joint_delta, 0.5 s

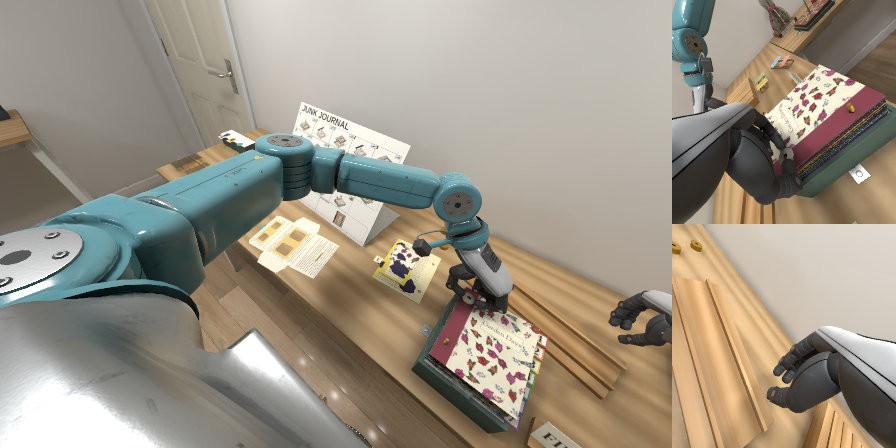R joints 96 46 -108 87 65 -39 41, 613 -252 89, 0 0 -100, 97 24 0, 16, tips 15 31 124, 21 62 126, 4 63 125. L joints 85 25 -88 91 95 -53 -30, 469 -5 110, 0 0 -100, 0 100 0, 9, tips 18 -29 106, 18 -62 108, 6 -44 68. Torso joints 293. Base. Head 40 46. Camera 136 52 549, 53 45 -72, 64 -76 0

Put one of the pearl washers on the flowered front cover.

R500500500500500500500499t500500500m500500500 L498501500499499500498498t500499499i500503498m500500500
